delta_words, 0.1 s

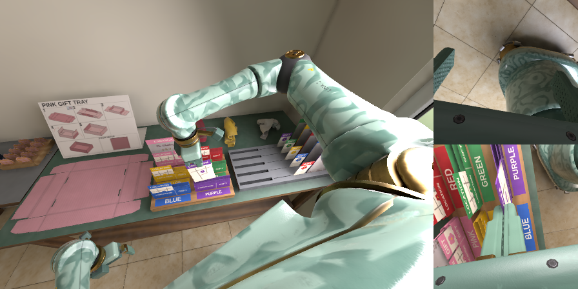R -59 406 282, 15 99 3, 17 1 -98, 0. L -383 700 36, 0 100 0, 85 0 53, 110. Base. Head -32 48. Camera 1435, 0 74 67, 100 0 0

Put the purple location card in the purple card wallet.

R down 3 L right 0 B500500500
